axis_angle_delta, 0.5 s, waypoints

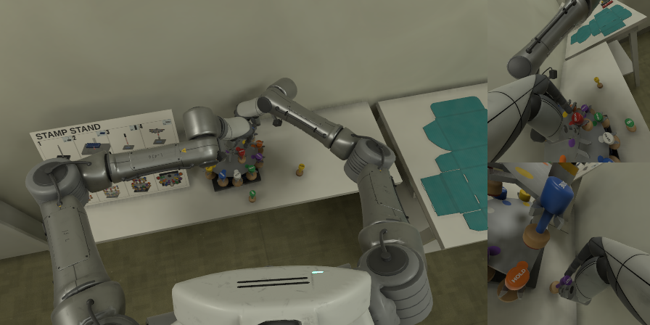R 724 -145 75, 1 0 -100, 34 94 0, 7, tips 16 33 134, 17 65 135, 7 47 80, -11 44 71. L 578 -88 216, 0 0 -100, -34 94 0, 15, tips 15 -28 134, 16 -71 136, 7 -48 69, -12 -46 62. Base. Camera 81 28 1144, 43 -11 -90, -25 -97 0

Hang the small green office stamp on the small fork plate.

right position: -0.3 6.5 7.8; rotation: 0.00 0.01 1.00 6.2; gripper: 0.0; thumb: 0.1 1.3 -0.3; index: 0.2 -1.1 -0.3; middle: 0.0 0.0 -0.7; ring: 0.0 0.0 -0.6
left position: -7.1 -1.1 -3.4; rotation: 0.36 -0.93 0.01 8.6; gripper: 1.9; thumb: -0.1 0.2 0.0; index: 0.0 -0.5 0.0; middle: 0.0 0.1 1.1; ring: 0.1 0.2 0.9
base: 0.0 0.0 0.0
